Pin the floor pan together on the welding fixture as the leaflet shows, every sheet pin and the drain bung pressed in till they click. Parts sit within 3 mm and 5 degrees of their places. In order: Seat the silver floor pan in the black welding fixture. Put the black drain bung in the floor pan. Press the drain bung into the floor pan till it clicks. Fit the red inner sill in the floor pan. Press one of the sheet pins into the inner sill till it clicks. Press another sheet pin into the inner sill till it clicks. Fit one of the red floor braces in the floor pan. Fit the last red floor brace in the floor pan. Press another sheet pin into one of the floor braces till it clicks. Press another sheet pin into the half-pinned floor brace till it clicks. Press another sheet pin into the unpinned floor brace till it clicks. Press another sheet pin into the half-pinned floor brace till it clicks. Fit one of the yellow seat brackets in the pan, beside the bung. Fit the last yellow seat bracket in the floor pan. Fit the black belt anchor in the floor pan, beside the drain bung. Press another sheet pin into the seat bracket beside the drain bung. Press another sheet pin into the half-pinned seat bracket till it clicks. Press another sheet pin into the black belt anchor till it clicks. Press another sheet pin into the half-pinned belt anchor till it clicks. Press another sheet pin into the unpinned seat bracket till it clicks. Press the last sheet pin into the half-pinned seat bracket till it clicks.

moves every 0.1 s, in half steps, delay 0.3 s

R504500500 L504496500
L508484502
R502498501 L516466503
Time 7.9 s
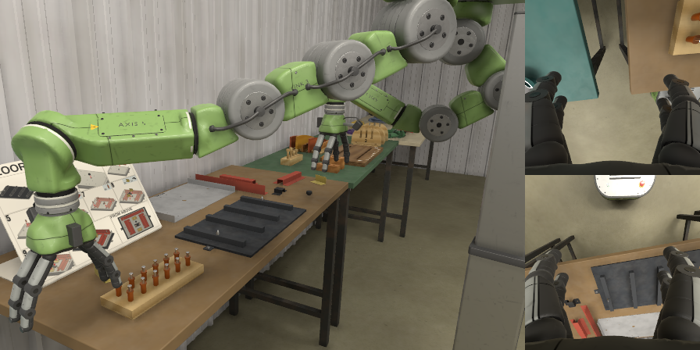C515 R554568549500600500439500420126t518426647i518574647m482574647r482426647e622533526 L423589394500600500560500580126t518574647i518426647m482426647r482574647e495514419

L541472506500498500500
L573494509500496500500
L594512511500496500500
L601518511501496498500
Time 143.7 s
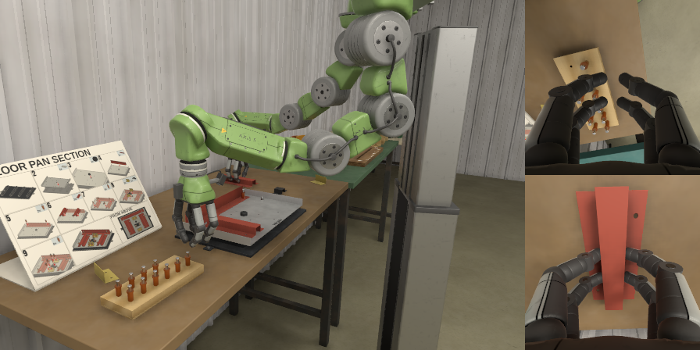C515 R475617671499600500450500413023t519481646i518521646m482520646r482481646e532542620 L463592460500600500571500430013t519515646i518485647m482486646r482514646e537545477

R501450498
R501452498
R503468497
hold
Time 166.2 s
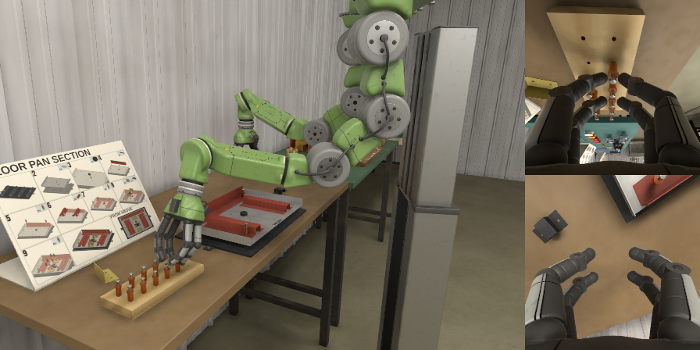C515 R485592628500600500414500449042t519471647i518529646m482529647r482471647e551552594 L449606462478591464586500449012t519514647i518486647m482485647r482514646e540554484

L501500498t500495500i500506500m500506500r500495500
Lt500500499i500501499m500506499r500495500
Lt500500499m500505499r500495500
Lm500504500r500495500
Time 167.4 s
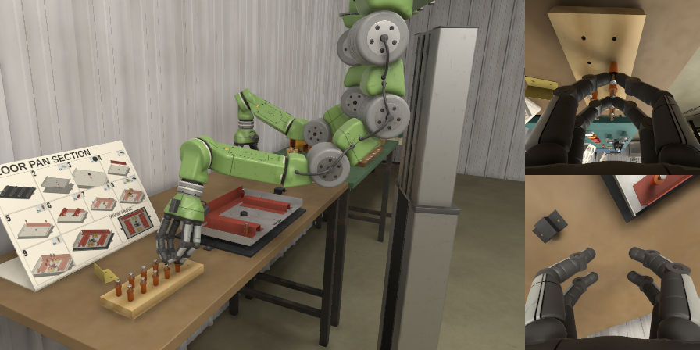C515 R485592628500600500414500449042t519471647i518529646m482529647r482471647e551552594 L449606462478591464586500449004t519511647i518490647m482495646r482507646e540554484

L503484499
L502478501
L502476501
L503468499
L501454498
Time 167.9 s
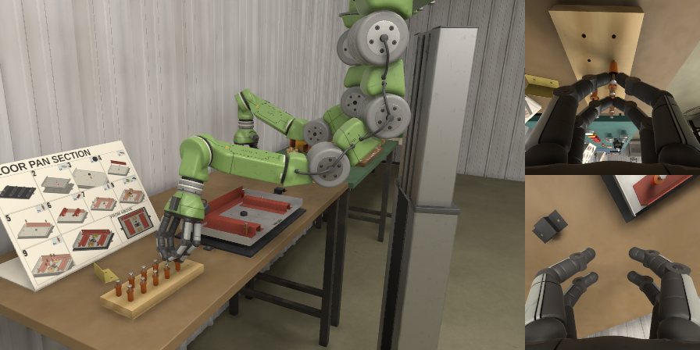C515 R485592628500600500414500449042t519471647i518529646m482529647r482471647e551552594 L449604462478591464586500449004t519511647i518490647m482495646r482507646e540553484

L503442512
L511438538500498500500
L519450564
L524474586
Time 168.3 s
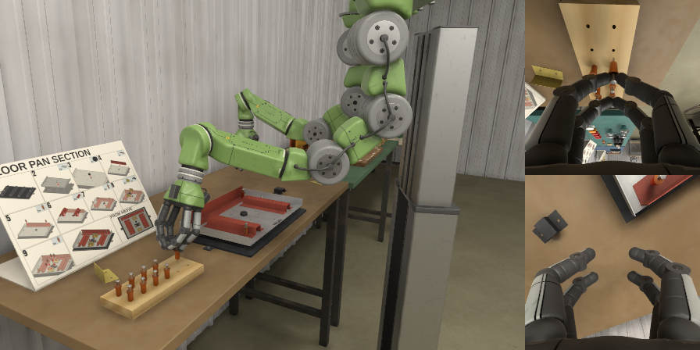C515 R485592628500600500414500449042t519471647i518529646m482529647r482471647e551552594 L449594463478591464586501449004t519511647i518490647m482495646r482507646e539551484

L526494600498498499500
L527500603501496498500e499498526
L527502603t500495498i500506498m500505498r500495498
L527502603501498498500i500507498m500506498r500494498
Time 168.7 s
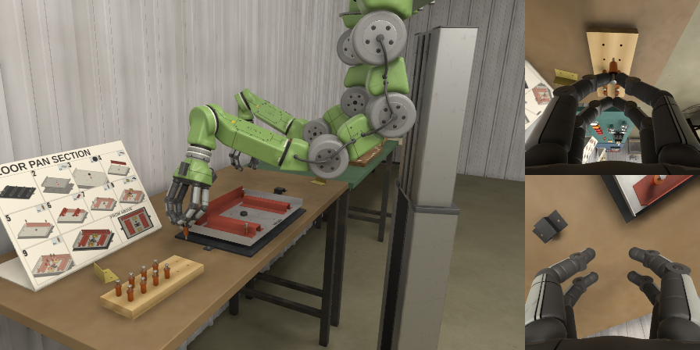C515 R485592628500600500414500449042t519471647i518529646m482529647r482471647e551552594 L453588477478591464586501449004t519511647i518490647m482495646r482507646e541549487

L527500603500498500500
L528498601
L528500601503498499500i500507497
L528500601
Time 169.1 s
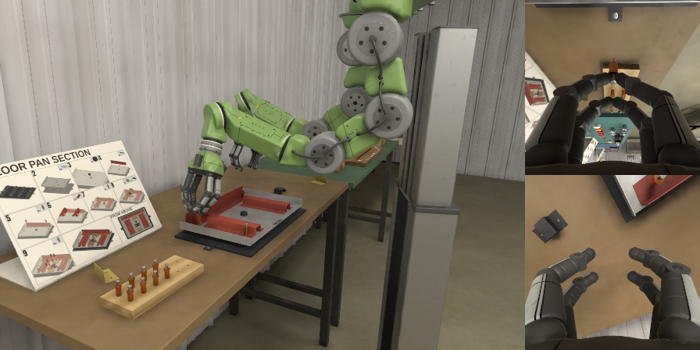C515 R485592628500600500414500449042t519471647i518529646m482529647r482471647e551552594 L459588503479590463587500451004t519510646i518490647m482495646r482507646e541547494

L526500600501498498500
L526500600500498500500
L524506586502498501500
L518522561
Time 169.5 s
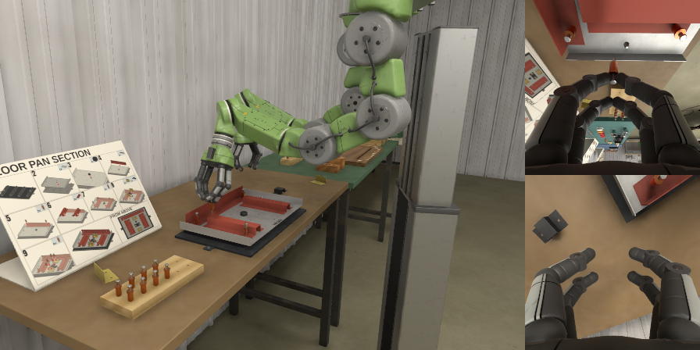C515 R485592628500600500414500449042t519471647i518529646m482529647r482471647e551552594 L464588522480591463588500452004t519510647i518490647m482495646r482507646e539545500

L511532534
L506536511
L503534499i500506498m500505498r500495498
L502532496i500505498m500504498r500496498
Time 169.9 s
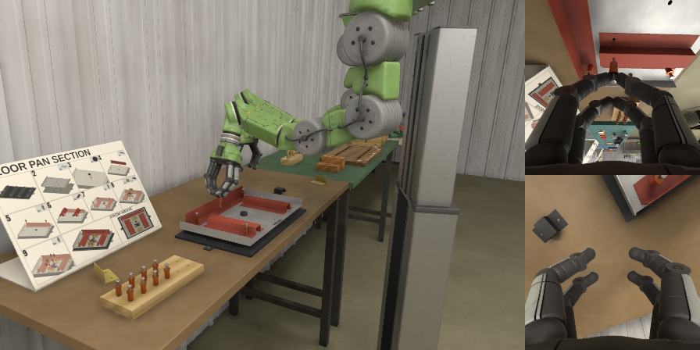C515 R485592629500600500414500449042t519471647i518529646m482529647r482471647e551552594 L468591539480590462589500454004t519510647i518490647m482495646r482507646e536541509

L502524496
L503512499500500500500
hold
hold
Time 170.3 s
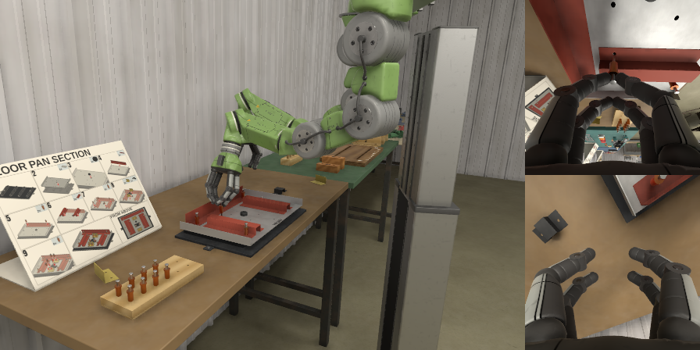C515 R485592628500600500414500449042t519471647i518529646m482529647r482471647e551552594 L468599540480591462589500454004t519510646i518490647m482495646r482507646e536543510

hold
L502498496
hold
L503496495
hold
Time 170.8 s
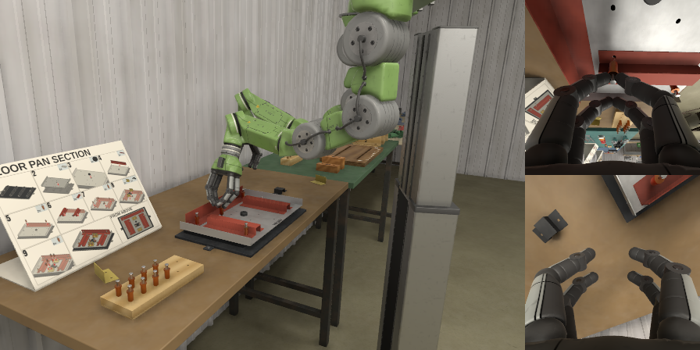C515 R485592628500600500414500449042t519471647i518529646m482529647r482471647e551552594 L468600540480591462589500454004t519510646i518490647m482495646r482507646e536544510

L503498495
hold
hold
hold
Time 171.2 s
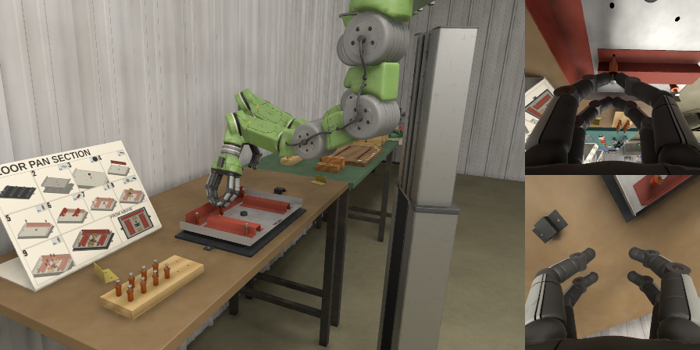C515 R485592628500600500414500449042t519471647i518529646m482529647r482471647e551552594 L468599539480591462589500454004t519510646i518490647m482495646r482507646e536544509

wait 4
L503502499501500503500
Re497498501 L503506499e503512499
L503506499499500502500
L501504498
L502504496
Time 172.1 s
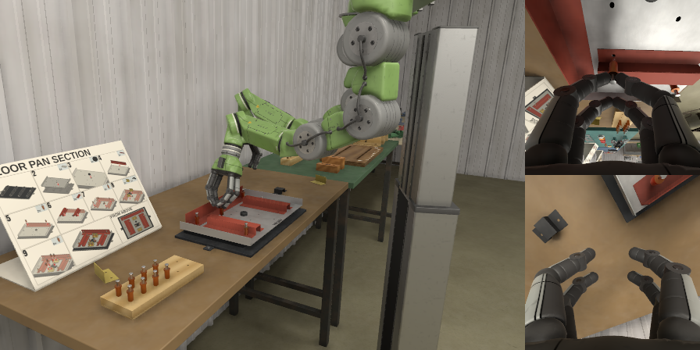C515 R485592628500600500414500449042t519471647i518529646m482529647r482471647e551552594 L468600539479590463589501454004t519510646i518490647m482495646r482507646e537544509

L503506495
L503508495
L502508496
hold
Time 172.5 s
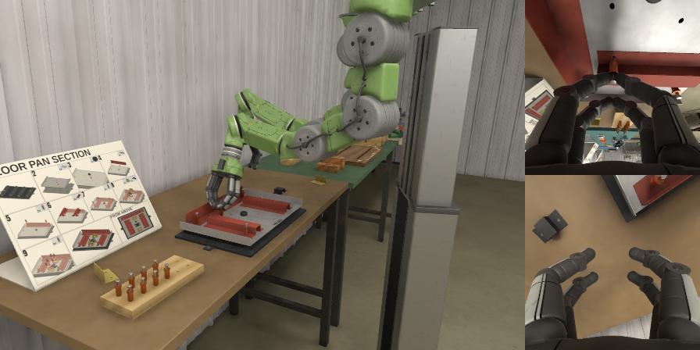C515 R485592628500600500414500449042t519471647i518529646m482529647r482471647e551552594 L468601539479590462589501454004t519510646i518490647m482495646r482507646e537545509

L503500499
hold
hold
L502504496i500508497m500506497r500494498
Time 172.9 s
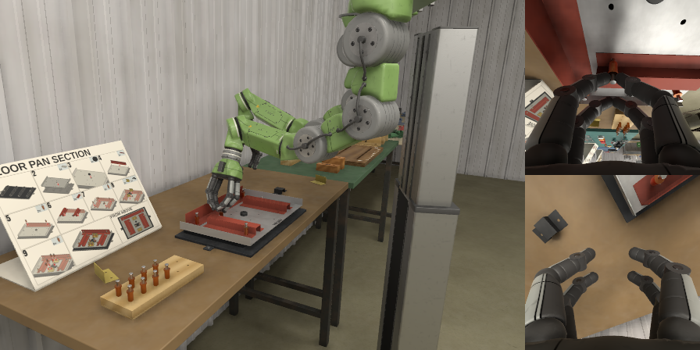C515 R485592628500600500414500449042t519471647i518529646m482529647r482471647e551552594 L468603539479590462589501454004t519510646i518490647m482495646r482507646e537546509

L502508496t500493497i500511495m500509496r500491496
L503512497r500490496
L503514497t500492497i500511495m500509496
L507516494i500512495m500511495r500489495
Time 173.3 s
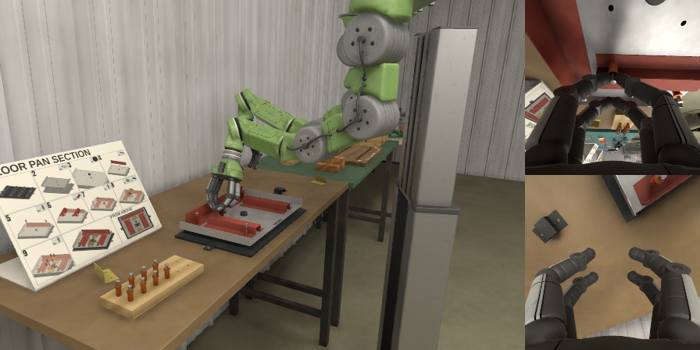C515 R485592628500600500414500449042t519471647i518529646m482529647r482471647e551552594 L468603539479590462589501454004t519510646i518490647m482495646r482507646e537546509

L508518493t500490496i500514494m500513494r500487494
L506518492t500489495i500517493m500515492r500485492
L505518494t500488494i500519491m500517491r500483491
Lt500487494i500521490m500519490r500481490
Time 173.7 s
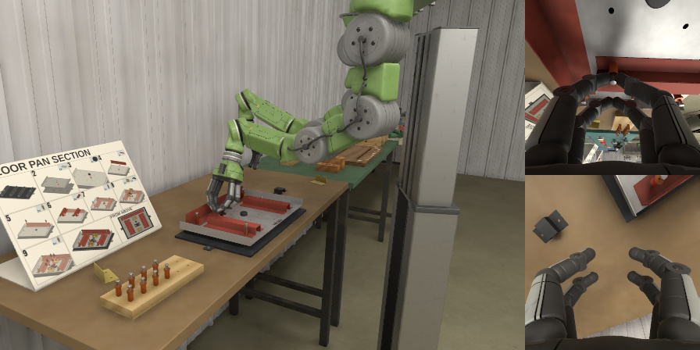C515 R485592628500600500414500449042t519471647i518529646m482529647r482471647e551552594 L468604539478590463589502454003t519509646i518490646m482495646r482507646e537546509

Lt500485493i500524489m500521488r500479489
L505516494
L504508495
L503500497
L501496498
L503492497
L503492497t500487494i500519491m500518491r500483491
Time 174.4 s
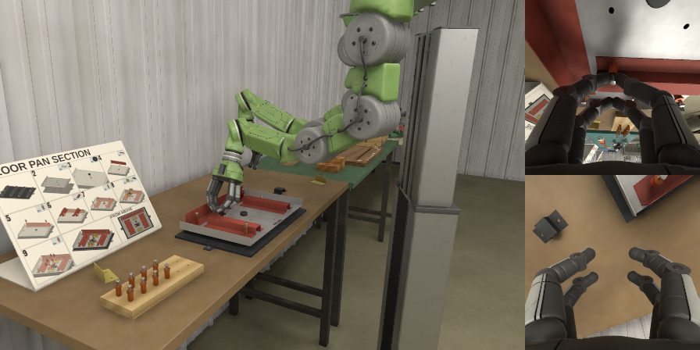C515 R485592628500600500414500449042t519471647i518529646m482529647r482471647e551552594 L468604539479590463589502454002t518509646i518491646m482496646r482506646e537546509

Lt500489494i500518491m500515492r500485492
Lt500487494i500520490m500518491r500482491
Lt500485493i500522488m500520489r500480490
Lt500488494i500518491m500516491r500484492
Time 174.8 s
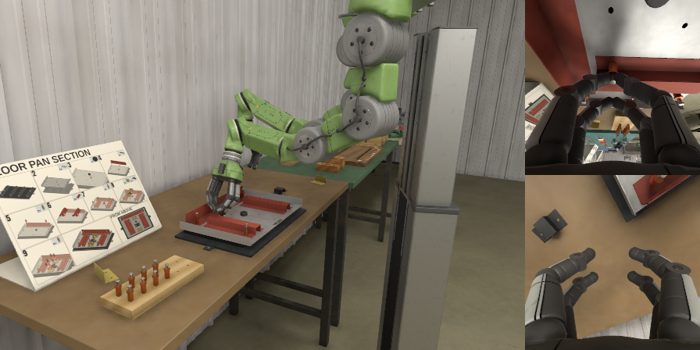C515 R485592629500600500414500449042t519471647i518529646m482529647r482471647e551552594 L468604539479590462589501454002t519509646i518491647m482496646r482506646e537546509

L502496496t500496499i500506498m500506498r500494498
L502498496t500501500i500499500m500499500r500501500
Lt500502500m500499500r500501500
Lt500502499i500498499m500498499r500502499
Lt500502499i500498499m500498499r500502499
Lt500503500i500497500m500497500r500503500
Li500497500
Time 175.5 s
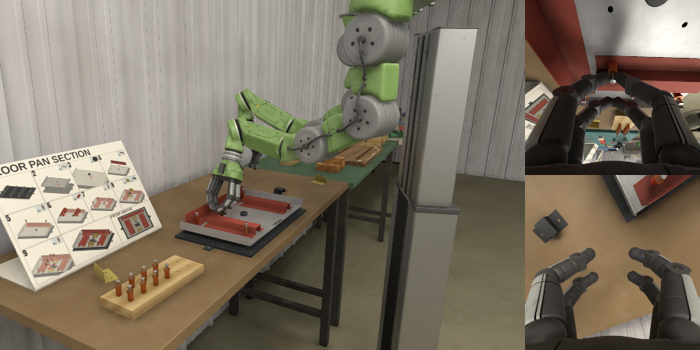C515 R485592628500600500414500449042t519471647i518529646m482529647r482471647e551552594 L468604539479590462589501454006t519511647i518488647m482494646r482508646e537546509

Lt500501500i500498500m500495500r500503500
L502500501m500495501r500503501
Lr500503501
L503498499m500497501
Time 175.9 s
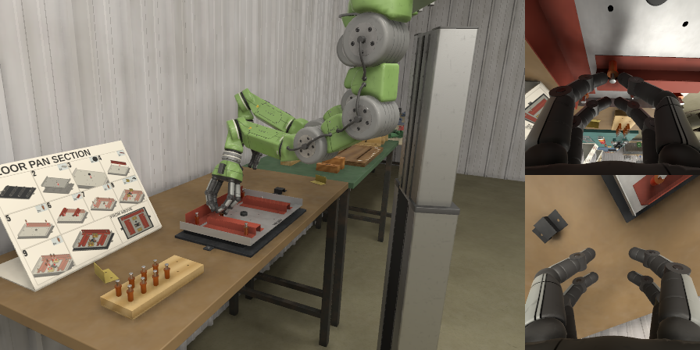C515 R485592628500600500414500449042t519471647i518529646m482529647r482471647e551552594 L468604539479590462589501454012t519514646i518486647m482491646r482511646e537546509

L503498499
Lt499501501r500501500
hold
L501486494502504501500
L498466486500512500500
L491462467500526500500t500501500m500499500r500501500
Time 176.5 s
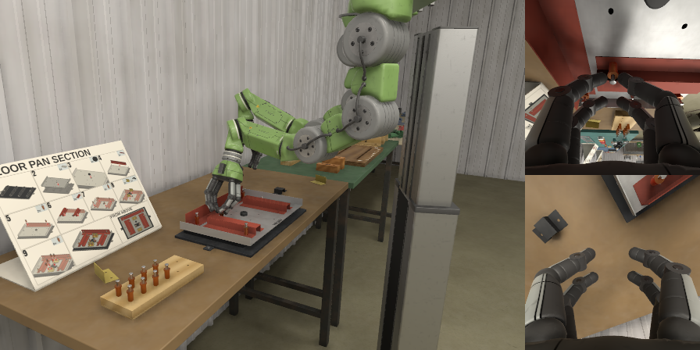C515 R485592628500600500414500449042t519471647i518529646m482529647r482471647e551552594 L468604539479590462589501454013t519514647i518485647m482486647r482514647e537546509

L481476445500546500500
L476492427500562500500m500499500
L474498422500566500500
L474498424497566501500
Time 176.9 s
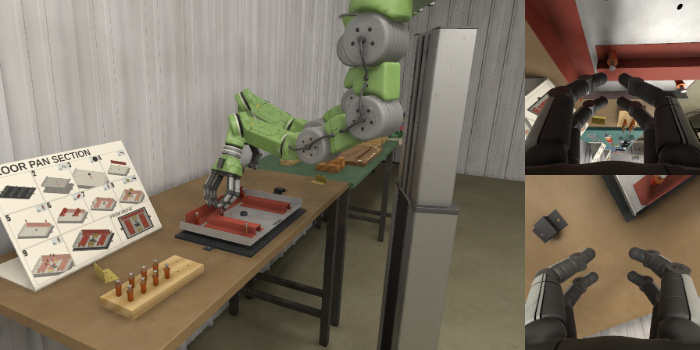C515 R485592628500600500414500449042t519471647i518529646m482529647r482471647e551552594 L467599536475590465583502445013t518515647i518485647m482486647r482514647e539547506

L473498426497566501500
L472500427498566499500
L472500427500566500500
L473498426499566502500
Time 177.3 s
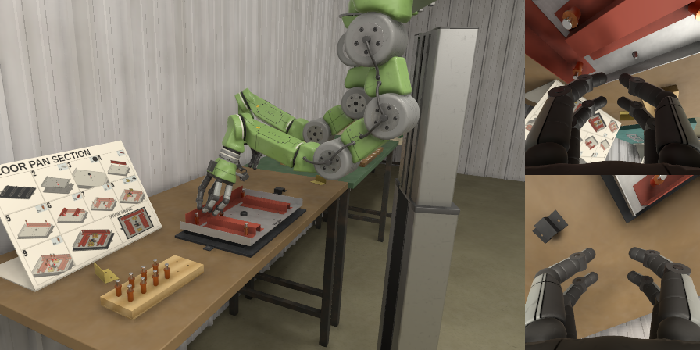C515 R485592628500600500414500449042t519471647i518529646m482529647r482471647e551552594 L460598519461590483544501410014t518516647i518485647m482485647r482515647e551554490

L474500424497568501500
L473498426497568501500
L472498427499566502500
L472500427499566502500
